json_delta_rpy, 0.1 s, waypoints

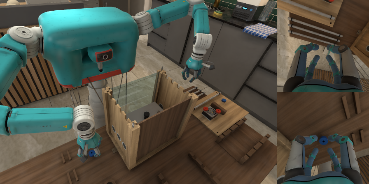R 407 -180 15, 0 0 -100, -95 -32 0, 42, tips 0 -28 123, 27 0 123, 0 28 123, -27 0 123. L 340 421 154, 1 0 -100, 91 -42 1, 31, tips 0 23 123, 23 0 123, 0 -22 124, -22 0 123. Base. Camera 769 -221 650, -61 43 -66, 52 85 7

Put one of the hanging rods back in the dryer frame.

{"right": {"position": {"x": 0.2, "y": 0.0, "z": -0.1}, "rotation": {"roll": -0.2, "pitch": 0.2, "yaw": -0.9}, "grip": 0.34, "thumb": {"thumb_x": 0.0, "thumb_y": 0.4, "thumb_z": 0.2}, "index": {"index_x": 0.1, "index_y": 0.0, "index_z": -0.9}, "middle": {"middle_x": 0.0, "middle_y": 0.8, "middle_z": -0.6}, "ring": {"ring_x": 0.2, "ring_y": 0.0, "ring_z": -0.2}}, "left": {"position": {"x": -22.1, "y": 26.8, "z": -69.7}, "rotation": {"roll": 0.3, "pitch": -0.1, "yaw": -12.2}, "grip": 0.24, "thumb": {"thumb_x": 0.0, "thumb_y": 0.1, "thumb_z": 0.0}, "index": {"index_x": -0.4, "index_y": 0.0, "index_z": -0.3}, "middle": {"middle_x": 0.0, "middle_y": 0.1, "middle_z": 0.0}, "ring": {"ring_x": 0.4, "ring_y": 0.0, "ring_z": 0.3}}, "base": {"forward": 1.0, "left": 0.0, "turn_left": 0.0}}
